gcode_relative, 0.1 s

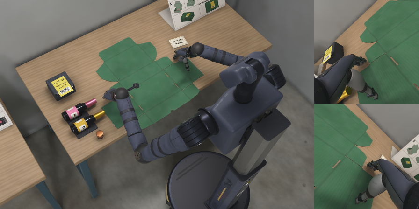R 583 -180 812, -9 0 -100, 100 0 -9, 96, tips 15 -12 123, 21 106 124, 4 107 125, -13 107 122, -28 104 102. L 583 278 812, -8 -1 -100, -100 0 8, 96, tips 15 12 123, 21 -106 124, 4 -106 125, -13 -107 122, -28 -104 102. Base. Camera -336 769 2502, 39 -34 -86, -60 -80 4

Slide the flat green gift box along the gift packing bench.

T1 G91 G1 X0.1 Y-0.1 Z-2.2
T2 G91 G1 X0.1 Y-0.4 Z-2.2
